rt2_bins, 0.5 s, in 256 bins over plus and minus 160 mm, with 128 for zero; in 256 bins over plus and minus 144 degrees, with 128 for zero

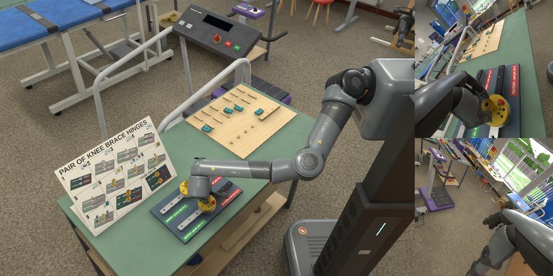R 471 -155 476, 0 -1 -100, 94 -34 0, 96, tips 17 -13 122, 29 106 123, 6 107 125, -18 107 121. L -68 675 88, 0 1 -100, -100 9 0, 11, tips 15 -26 123, 25 -64 124, 6 -44 64, -13 -42 57. Base. Camera -823 680 1142, 72 -1 -70, -1 -100 0

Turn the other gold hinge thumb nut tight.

0 128 128 128 128 128 128 0 128 128 128 128 128 128 128 128 128 128 128 128 128 128 132 128 128 132 212 125 141 130 129 115 131 128 129 128 128 129 129 128 128 128
